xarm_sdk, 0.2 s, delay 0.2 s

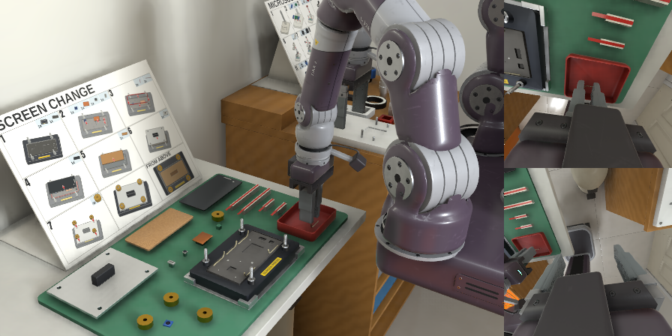R 345 -188 176, 0 0 -100, 0 -100 0, 94. L 321 27 44, 0 0 -100, 1 -100 0, 16. Base. Camera -127 947 682, 47 -75 -47, -84 -54 1
right.set_servo_cartesian([345.3, -187.9, 176.4, 180.0, 0.1, 0.0])
right.set_gripper_position(850)
left.set_servo_cartesian([321.0, 27.0, 43.9, -179.8, 0.2, 0.5])
left.set_gripper_position(143)
base.move(0.0, 0.0, 0.0)

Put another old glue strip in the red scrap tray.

right.set_servo_cartesian([345.5, -187.9, 176.3, 179.9, 0.1, 0.0])
left.set_servo_cartesian([321.9, 31.1, 64.3, -179.8, 0.2, 0.5])
base.move(0.0, 0.1, 0.0)
